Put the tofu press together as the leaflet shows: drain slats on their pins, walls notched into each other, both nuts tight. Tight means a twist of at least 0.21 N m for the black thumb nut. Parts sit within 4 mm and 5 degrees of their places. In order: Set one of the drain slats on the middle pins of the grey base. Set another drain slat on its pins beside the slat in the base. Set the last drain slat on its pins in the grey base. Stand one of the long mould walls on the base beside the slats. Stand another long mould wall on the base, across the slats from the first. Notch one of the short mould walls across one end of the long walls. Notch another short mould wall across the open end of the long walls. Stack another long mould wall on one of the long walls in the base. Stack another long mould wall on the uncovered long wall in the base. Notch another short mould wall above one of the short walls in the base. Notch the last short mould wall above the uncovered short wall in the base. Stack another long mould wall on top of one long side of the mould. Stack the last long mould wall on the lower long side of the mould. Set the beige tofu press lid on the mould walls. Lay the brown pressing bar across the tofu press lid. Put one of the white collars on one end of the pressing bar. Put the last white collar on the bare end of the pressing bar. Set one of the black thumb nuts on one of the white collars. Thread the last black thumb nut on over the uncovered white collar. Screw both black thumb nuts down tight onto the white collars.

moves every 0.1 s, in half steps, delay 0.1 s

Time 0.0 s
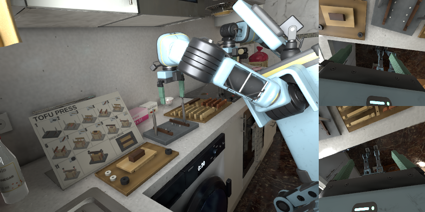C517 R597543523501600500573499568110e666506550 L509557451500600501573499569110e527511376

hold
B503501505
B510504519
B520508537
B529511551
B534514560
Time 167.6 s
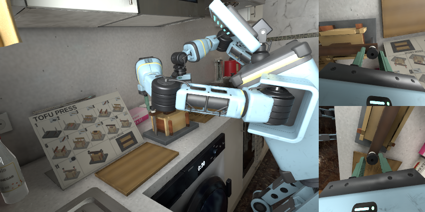C517 R527572516502600500401502515039e595504547 L486573479500600500415500448039e502536406

R500500500500390500500 L500500500500380500500e500490500
R500498497499390501500 L500498497500382500500
R500500500499388501500e499514510 L500498497499382499500e504488498
R501504501500388500500e497526513 L500502500499382499500
R500500500500390500500 L500498503499382501500
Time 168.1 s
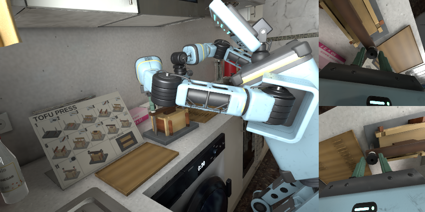C517 R527572517501600500436501423039e593513554 L486573479501600500507500400039e503533405

R500500500499390499500 L501500501500380500500
R500500500500390500500 L500500500499382499500e503488503
R500500500500392500500e498514506 L499500499499386499500
R500500500500394500500e497504500 L500498500500386500500
R500500500497390500500 L503500500500382500500
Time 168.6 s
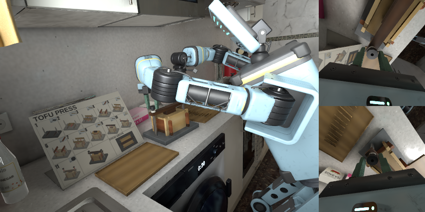C517 R527572517501600501532501405039e591520557 L485573479501600500592500460039e504530405

R499500499497388500500 L500502500499382499500
R500502500500390500500 L499502501499382499500e505486497
R500500500500390500500 L499500501500382500500
R500500500500390500500e495516503 L500498500500382500500
R500500500499388501500 L501500499499380499500
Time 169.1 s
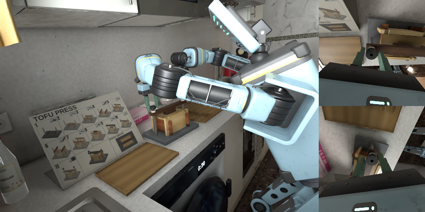C517 R527572517501600501598499478039e590525558 L485573479500600501577499563039e504527404

R500500500500388500500 L500498500499382499500e506486500
R500500500500390500500 L500500500500382500500
R500500497500390500500e496512502 L500500500500382500500e506484500
R500500500500390500500 L500500500499382499500
R500502500499390499500 L501500501499382499500e509480505
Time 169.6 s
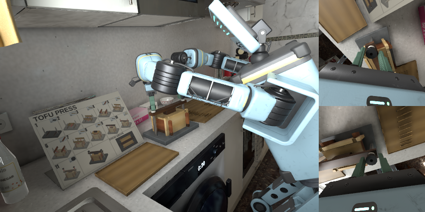C517 R527572517501600501568499573039e589529559 L485573479500600501478499597039e506523404

R500502500499388499500 L499500501500382500500
R500500500499388501500 L500498500500382500500
R500500500499410501461e499506501 L501500499500404500461e507484498
R500500500500454500500 L500500500500450500500
L500500500500486500500
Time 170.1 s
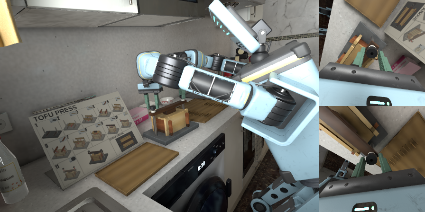C517 R527572517501600500478501597037e588533560 L486573479500600501405500530031e508519404

hold
R500500503500522500500 L500500500500522500500
R500500503503568500500 L500500500500568500500
R500500503503604500500 L500500500500604500500e494514498
R500500503501620499500 L500500500501618501500
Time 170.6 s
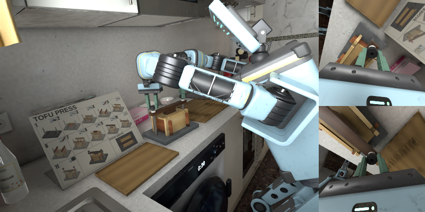C517 R527572517501600500493500600030e588532560 L486573479500600501411500545030e507520404

R500500503501622499500e504478496 L499500501501620501500
R500500503501620499500 L497500500501618501500
R500500503503620500500 L497500500501618501500e494512500
R500500503503620500500 L497500503501618501500
R502500504501620499500 L497500503501618501500
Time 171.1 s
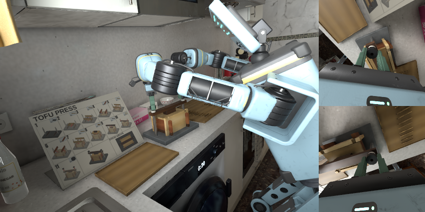C517 R527572516501600500586499551030e589528559 L486573479500600501500499600029e505524404

R502500504501620499500e507478495 L497500503501618501500e496512502
R502500504501620499500 L499500504501618501500
R502500504501622499500 L499500504501620501500
R502500504501622499500 L499500504503620500500e497510500
R502500504501620499500e505470488 L499500504503618500500
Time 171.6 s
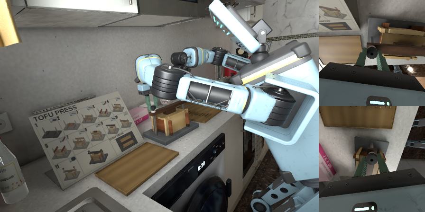C517 R527572516501600500584499446030e590523558 L486573479501600500589500545029e504528404

R501500501501620499500 L499500504503620500500
R500500503501620499500 L500500506503618500500
R500500503501620499500 L502500504503618500500e497508500
R500500503501618499500 L502500504503618500500
R500500503501618499500 L502500504501618499500
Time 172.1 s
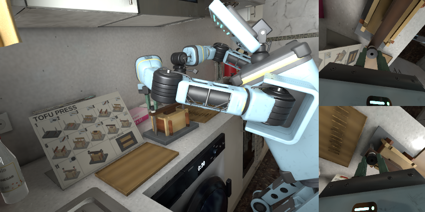C517 R527572516501600500489500401029e592517556 L485573479500600500581500441029e503531404

R500500503501618499500 L502500504501618499500e499510501
R500500503501620499500e506470481 L502502504501620499500
R500500503501620499500 L503502503501620499500
R500500503501618499500 L501502501501620499500
R502500504501618499500 L501502501501618499500e497510500
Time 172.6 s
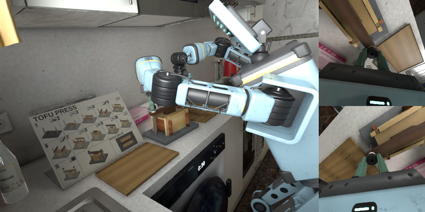C517 R527572516501600499403501476029e594508551 L485573479500600500473500404029e503534405

R502500504501618499500 L501502501501618499500
R502500504503618497500e505466470 L501502501501620499500e499504499
R502500504503598497500 L501502501501598499500
R502500504501552499500 L500502500501550499500
hold
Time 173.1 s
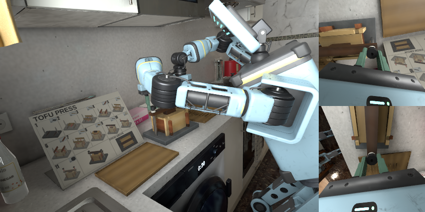C517 R527572516501600500422501563029e596502546 L485573479500600500406500465029e502535405

hold
R502500504501498499510 L500502500500500500510
hold
L501500501
hold
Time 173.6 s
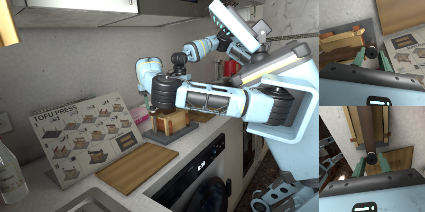C517 R527572517501600500427501568039e596502546 L485573479499600500404499471039e502535405

R499500499500494500500 L500498500501494499500
R500500497500456500500 L500500500500456500500
R501500499499410499500e492540533 L500500500500410500500
R501500501499388499500 L500500500499388499500e501492499
R500502503500384500500 L499500501499382499500
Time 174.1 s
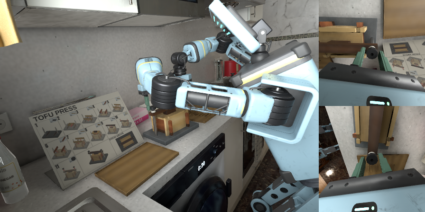C517 R527572516501600500408501540039e595505549 L486573479500600500419500441039e502535405

R500500500500382500500 L500500500500380500500e500488500
R501502499500382500500 L501502499500382500500
R500500500499382501500 L500498500500382500500
R500502500499382499500e499518510 L501502501499382499500e503490500
R500500500500382500500e492526509 L500498500499382499500
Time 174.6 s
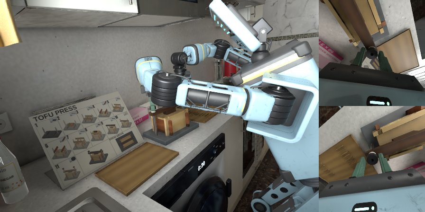C517 R527572517501600500430501428039e593515555 L486573479501600501527500404039e503532405

R499498499500382500500 L499498499497382500500
R500500500500388500500 L500500500499386499500
R499500501499394501500e498514506 L501500501500394500500e501488496
R501502501499392499500e499510504 L500500500500392500500
R501500499500386500500 L500498500500388500500
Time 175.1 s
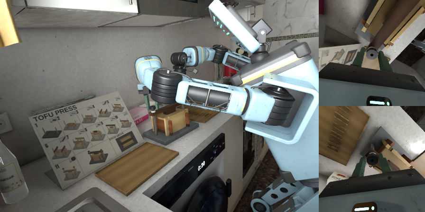C517 R527572517501600501518501402039e591520557 L486573479501600501594499466039e503531404

R499500499499384501500e496516504 L500500500499384499500e503488500
R499500501500382500500 L500500500499382499500
R500500500500382500500 L500500500499380499500
R501502499499380499500 L500500500499380499500e504488498
R500500500499380499500 L500500500500382500500
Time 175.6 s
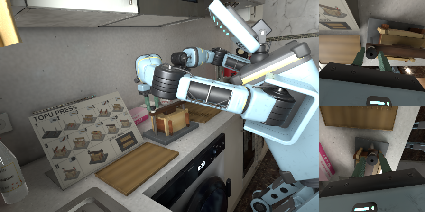C517 R527572517501600501598499480039e590526559 L486573479501600501566499575039e504527404

R500500500499382501500 L500500500500382500500e506480500
R500502500499382501500 L500502500499380499500
R500500500500382500500e496514502 L501498501500382500500
R500500500500382500500 L500500500500382500500
R499500499500382500500 L500500500499382499500e509482502
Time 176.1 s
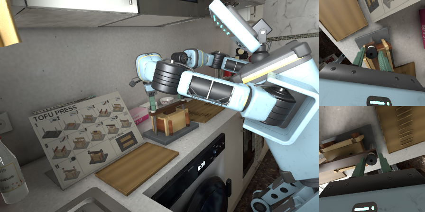C517 R527572517501600500562499579039e589531560 L486573479500600501463499593039e506523404

R500500500500382500500e494514500 L500500500499382499500
R500500500500382500461 L500498500500382500461
R500498500499412501500 L500498500500412500500
R501504499499458499500 L500504500499460499500
hold
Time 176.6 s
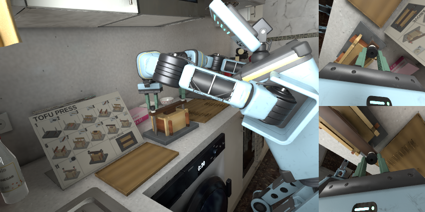C517 R527572517501600500476500597031e588534560 L486573479500600501404500528030e508519404

L500502500500500500500
R501502501500532500500 L500504500500530500500
R500502503501580499500e506486500 L500504500500578500500e497508500
R500502503501610499500 L499504499500610500500
R500502503501618499500 L499504499501620501500
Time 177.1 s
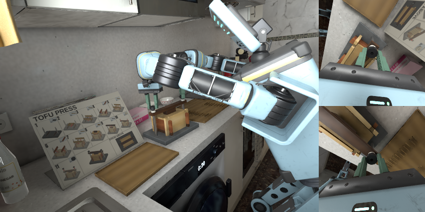C517 R527572517501600500498500600030e588533560 L486573479500600501412500548030e507519404

R500502503501620499500e508480499 L497504500501620501500
R499502504501622499500 L499504501500622500500
R499502504501622499500 L497504503501622501500e493516502
R499502504501620499500 L497504503501620501500
R500502506501622499500 L497504503501620501500
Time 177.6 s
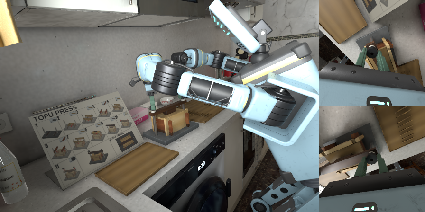C517 R527572516501600500588499548029e589528559 L486573479500600500503500600029e505525404

R500502506501622499500 L497504503503620500500e494514500
R500502506503620497500 L497504503503620500500
R503502505503620497500e507474493 L499504504503620500500
R503502505501622499500 L499504504503622500500
R503502505501620499500 L499504504503620500500e496512502
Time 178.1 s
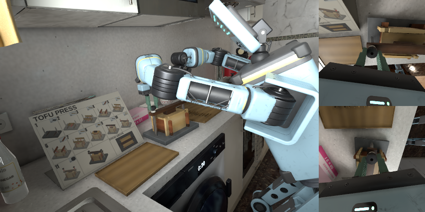C517 R527572516500600500582500443029e590523558 L486573479500600500591500542029e504528404

R503502505500620497500 L500504506503620500500
R504502504500620497500 L500504506501620499500e499508501
R504502504500620497500 L500504506501622499500
R504502504500620497500e506470487 L502504504501622499500
R504502501500620497500 L502504504501620499500
